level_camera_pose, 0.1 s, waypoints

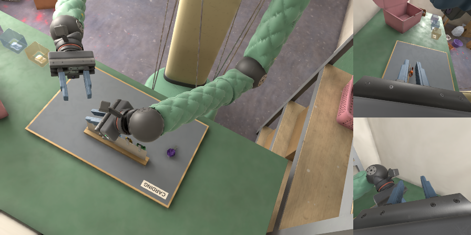R -149 632 380, 28 1 -96, -95 -13 -28, 45. L -123 762 386, -73 58 36, 44 0 90, 18. Camera 1749, 14 87 46, 99 -16 0
R463658345528501404405487472045 L469690347427558536544500590018

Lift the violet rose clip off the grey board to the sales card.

R463658345528500404405487472045 L478684345429563530537497593018
